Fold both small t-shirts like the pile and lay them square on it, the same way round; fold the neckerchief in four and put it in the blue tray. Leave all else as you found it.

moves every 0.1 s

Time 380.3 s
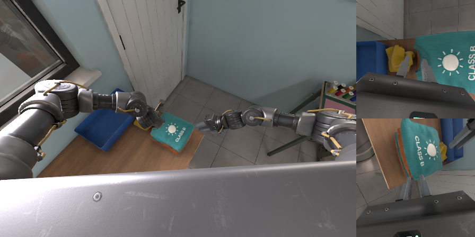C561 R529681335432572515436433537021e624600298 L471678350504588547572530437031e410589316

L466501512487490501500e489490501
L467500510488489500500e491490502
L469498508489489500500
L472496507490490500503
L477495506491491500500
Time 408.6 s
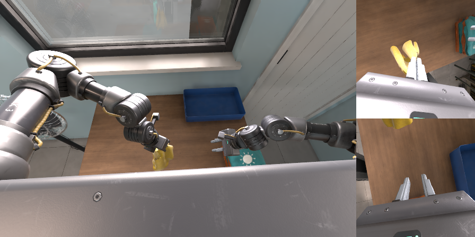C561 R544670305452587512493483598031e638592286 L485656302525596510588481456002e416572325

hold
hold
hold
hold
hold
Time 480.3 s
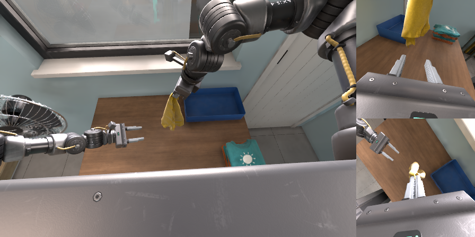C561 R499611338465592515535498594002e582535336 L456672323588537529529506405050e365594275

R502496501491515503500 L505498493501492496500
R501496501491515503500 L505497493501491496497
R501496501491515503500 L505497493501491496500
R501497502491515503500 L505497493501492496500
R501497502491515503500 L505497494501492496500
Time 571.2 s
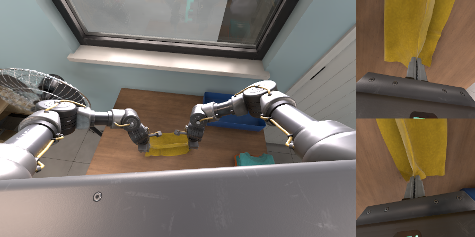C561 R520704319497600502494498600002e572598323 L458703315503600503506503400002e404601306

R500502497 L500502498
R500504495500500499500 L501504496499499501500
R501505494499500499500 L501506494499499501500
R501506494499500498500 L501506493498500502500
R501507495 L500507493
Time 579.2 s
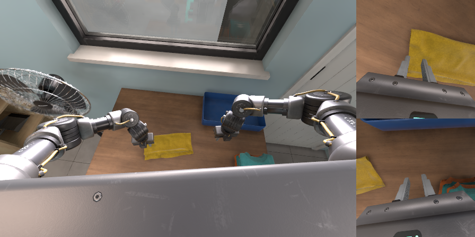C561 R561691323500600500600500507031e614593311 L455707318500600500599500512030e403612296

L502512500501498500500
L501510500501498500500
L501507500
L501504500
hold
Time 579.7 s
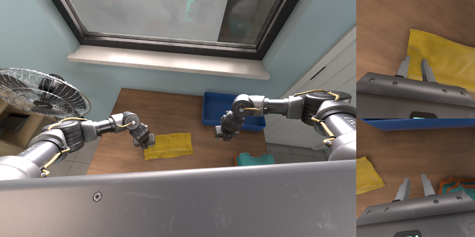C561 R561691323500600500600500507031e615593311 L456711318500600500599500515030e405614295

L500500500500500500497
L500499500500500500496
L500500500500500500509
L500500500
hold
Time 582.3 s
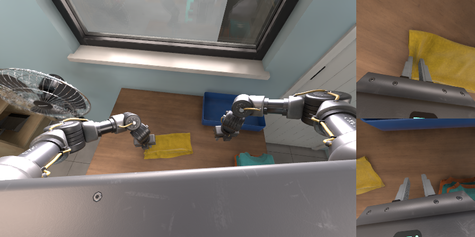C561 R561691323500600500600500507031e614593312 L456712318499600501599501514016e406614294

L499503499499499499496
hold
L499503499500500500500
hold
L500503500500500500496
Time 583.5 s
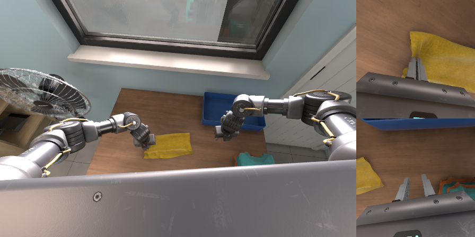C561 R561691323500600500600500507031e615593312 L456712318499600500599501515002e406614295

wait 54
L500499500
L501498500499500499500
L502494500
L503489500
L505485500
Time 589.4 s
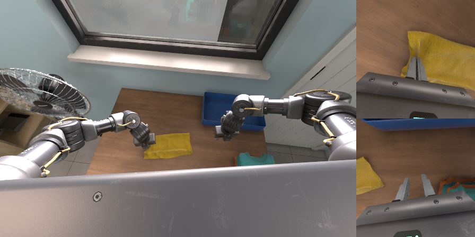C561 R561691323500600500600500507031e615593311 L457709318500600500599500515002e406614295

L506485500
L507485501
L508486502
L509486501
L509487500
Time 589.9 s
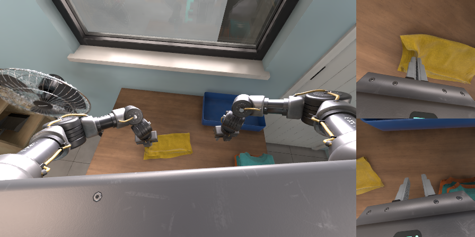C561 R561691323500600500600500507031e615593311 L461702318500600500599500515002e407612297

L510488501
L511488502
L511489502
L511490501
L508493500
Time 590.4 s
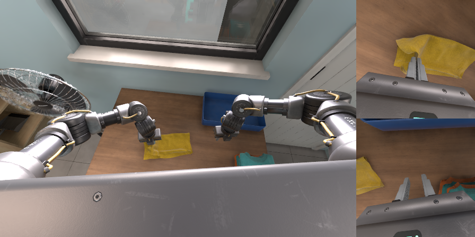C561 R561691323500600500600500507031e615593311 L466696319500600500599500515002e410611300

L506495500
hold
hold
hold
L498502500
L496504500
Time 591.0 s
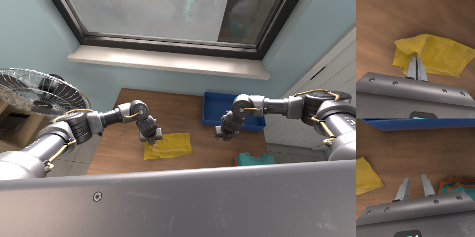C561 R561691323500600500600500507031e615593311 L467695319500600500599500515002e412611301

L492507499
L489509499
L488511498
L488513498
L489514499501499500500
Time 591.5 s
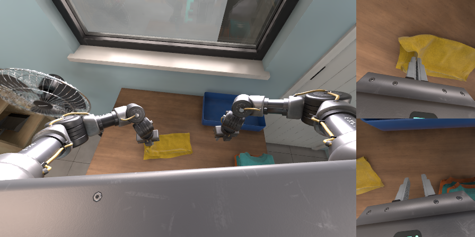C561 R561691323500600500600500507031e615593311 L462700318500600499599500515002e408612298

L490513499
L490514499e493501496
L490515499
L493515500
L497514498
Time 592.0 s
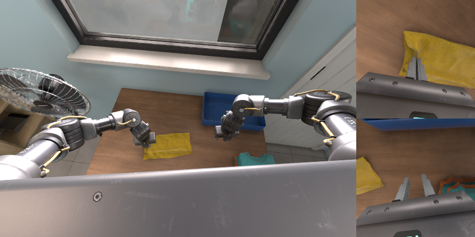C561 R561690323500600500600500507031e615593311 L457708318500600500599500516002e405613295

L499511499
L500507499
L500504499
hold
hold
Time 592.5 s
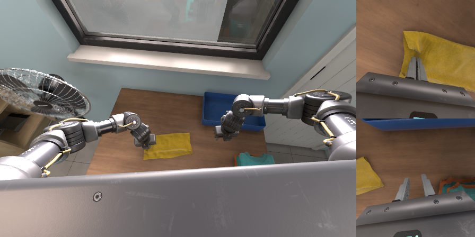C561 R561690323500600500600500507031e615593311 L457711318500600500599500515002e406615294

hold
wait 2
L500502500
L499503500
L500503500
L499501500500500500510
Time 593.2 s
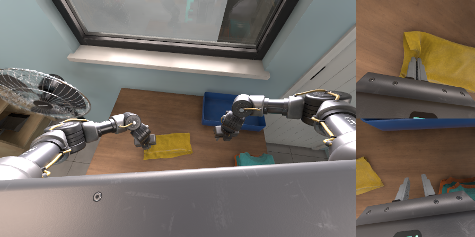C561 R561690323500600500600500507031e615593312 L457712318500600500599500515002e406615294

L498501500
L497501500500500500512
L497500499
L497500499500500500504
L497500499
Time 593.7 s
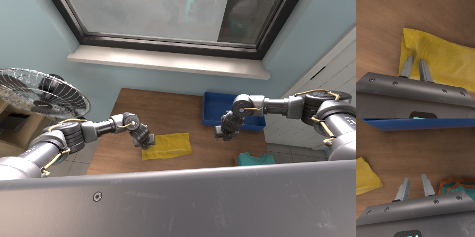C561 R561691323500600500600500507031e615593311 L456712317500600500599500515020e405615294

L497501500500500500504
L497501500
L496501500500500500504
L496501500
L497501499
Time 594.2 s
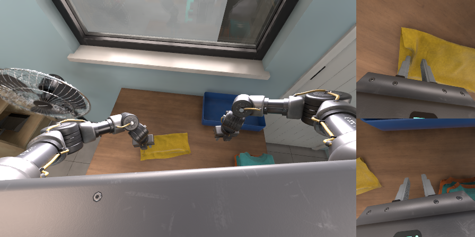C561 R561691323500600500600500507031e614593312 L454712317500600500599500515028e404614293

L498501499
hold
hold
L499500500
R498500500 L499498500
R495500500 L500496500
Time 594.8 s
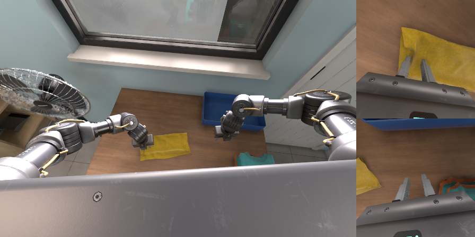C561 R560691323500600500600500507031e614593312 L454712317500600500599500515028e403614293

R492500500 L500493500
R489500500 L500491500
R486500500 L500489500
R481501499 L500487500500502500500
R477501499500500500503 L498485500500504500500
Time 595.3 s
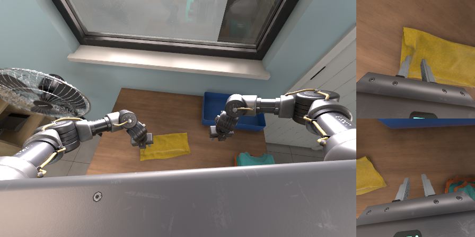C561 R555691323500600500600500507031e609595314 L454707317500600500599500515028e402613294

R472502499 L493484498499506500500
R468502499 L487484496499507500500
R463503498500499500500 L481484494500508500500
R460503498e462507510 L477484493500509500500
R458504498e459506510 L475483492500509500500
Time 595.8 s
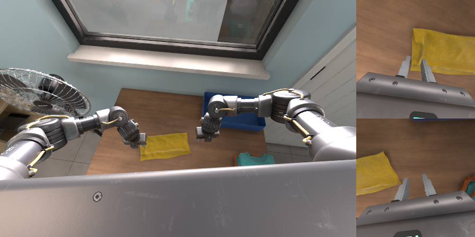C561 R538692322500600500600500508034e594599318 L447699315500600500600500502028e393608293

R458504498500499500503 L474483491499508500500
R459504498 L475485490499508500500
R459504498500499500500 L477485490500509500503
R460504498 L480486490500509500500
R462504498501499500500 L483488491500509500500
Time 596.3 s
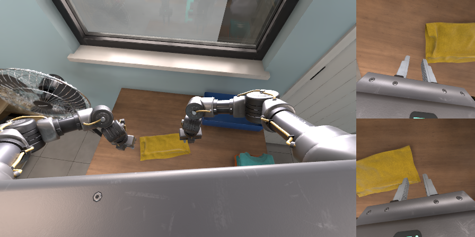C561 R515695321500600500600500509037e574603320 L434690310500600500599500485031e381602289

R464505498 L485488491500509500500
R465505498500499500500 L487489491500508500500e486488497
R466505499500499500503 L488489490499508500500e487488497
R466506499500499500500 L489489490499509500500e488489496
R466506499500499500500 L489490489500509500500e488487497
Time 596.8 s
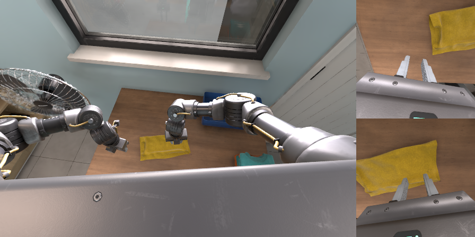C561 R497698320500600499599500511040e555605318 L428685305500600500595500470031e374596286

R467506498 L490491489500509500500e489485500
R470506498501499500500 L491491490500508500500
R472506499 L492492491500508500500
R477505499500499501500 L494494492500506500500
R483504499500499501503 L496496493500505500500
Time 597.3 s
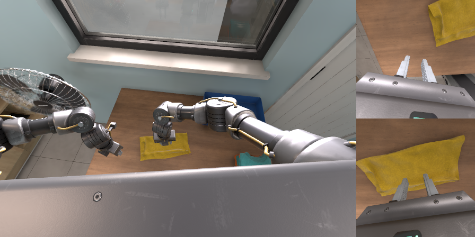C561 R484700319500600499599500512040e539605313 L424681300500600500591500458031e369591285

R489502500 L498497495
R493501500 L499498497499502500500
hold
L500500500
hold
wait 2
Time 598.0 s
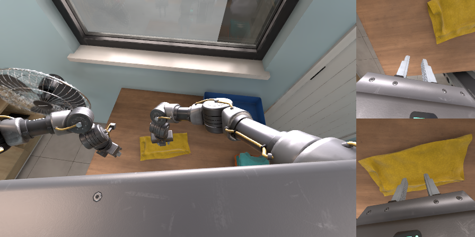C561 R481701319500600500599500513043e536605312 L423680299500600499590499456031e368590284

hold
R500503501
R500506501500499499500
R500509500
R499510500
R499512500
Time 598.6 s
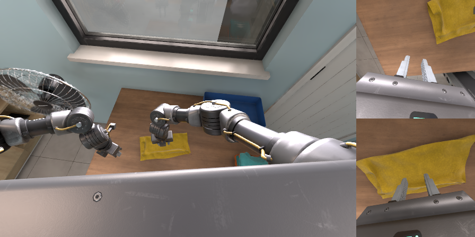C561 R481704319501600500599499513043e534606310 L423680299500600499590499456031e368590284

R500512500500499500500
R501513501e493501495
R500512500
R499510500
R500507500
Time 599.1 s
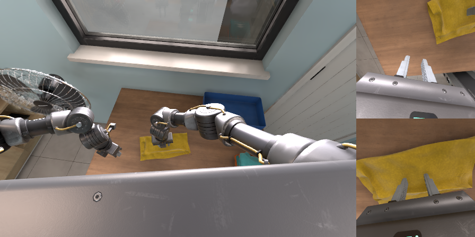C561 R481710319501600500599499514043e530607307 L423680299500600499590499456031e368590284

R501504500
hold
hold
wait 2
R500501500
R500503500
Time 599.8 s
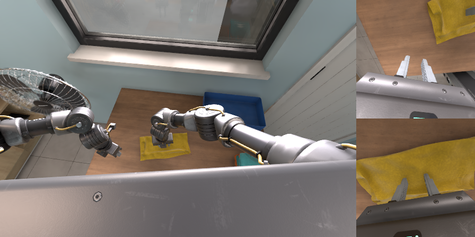C561 R481712320501600500599499514043e530607306 L423680299500600499590499456031e368590284

R500504500
R500503500
R500504500500500500497
hold
R500503500
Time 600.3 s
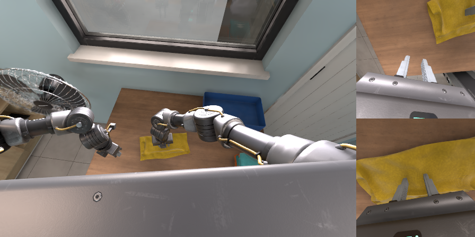C561 R480712320500600500599500514040e529608306 L423680300500600499590499456031e368590284

R501503500500500500497
hold
R502503500500500499496
hold
R501502500500500500495 L500500500
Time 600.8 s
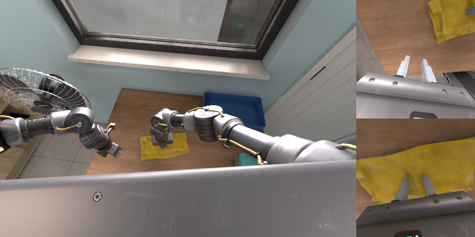C561 R480712320500600500599500515034e529608306 L423680299500600499590499456031e368590284

hold
R502503500500500500496
hold
R502503500500500499495
hold
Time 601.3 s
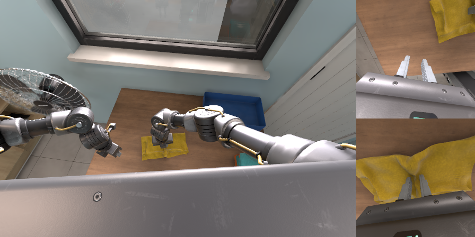C561 R480712320500600500599500515021e529608306 L423680299500600499590499456031e368590284

R501503500500500500496
hold
R502503500500501500495
hold
R501503500500500499496
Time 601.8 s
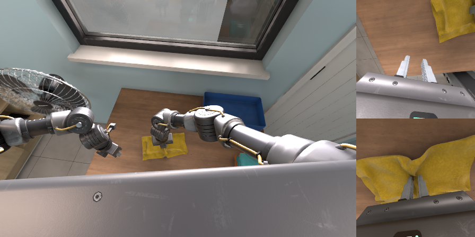C561 R480712320500600500599500514013e529608306 L423680299500600499590499456031e368590284

hold
R501503500500500500497
hold
hold
hold
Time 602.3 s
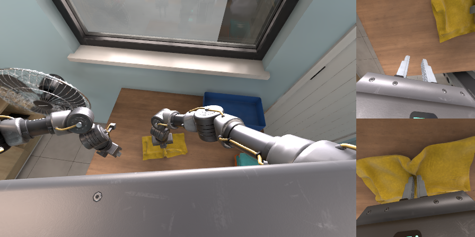C561 R480712320500600500599500514009e529608306 L423680299500600499590499456031e368590284

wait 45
R502504500
hold
R502503500
hold
hold
hold
hold
hold
hold
hold
hold
R501500500
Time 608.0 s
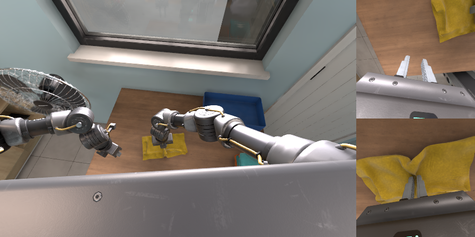C561 R480712320500600500599500514009e529608306 L423680299500600499590499456031e368590284

R502500500
R502497500
R501492500
R500488500
R501487499
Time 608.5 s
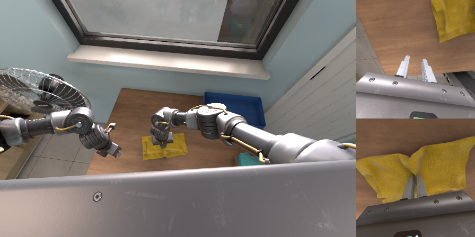C561 R481709319500600500599500514008e532607308 L423680299500600499590499456031e368590284

R501487499
R501486500
R500486501
R501487500
R500487499
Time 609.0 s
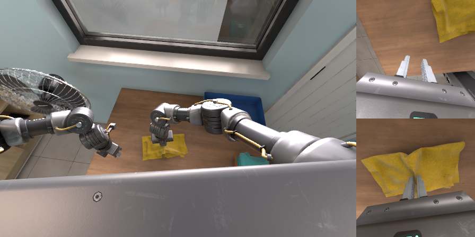C561 R481702319500600500599500514008e535605311 L423680299500600499590499456031e368590284

R500486500
R500486500
R501487501
R501487500499500499500
R500487500
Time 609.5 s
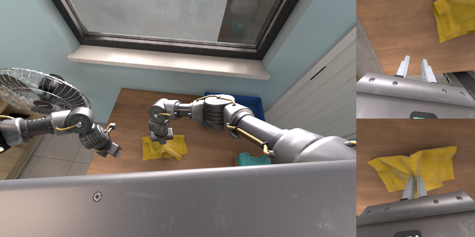C561 R481695319501600500599499514008e537603314 L423680299500600499590499456031e368590284

R500488500
R500489500500500500500
R500492500
R500495500
hold
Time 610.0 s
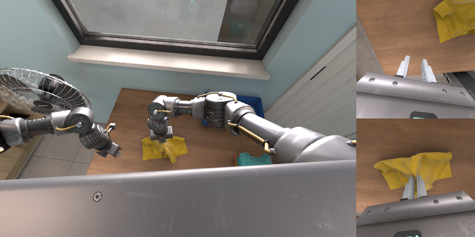C561 R481691320501600500599499514008e537601316 L423680299500600499590499456031e368590284

hold
hold
hold
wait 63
R501501500
R500503500
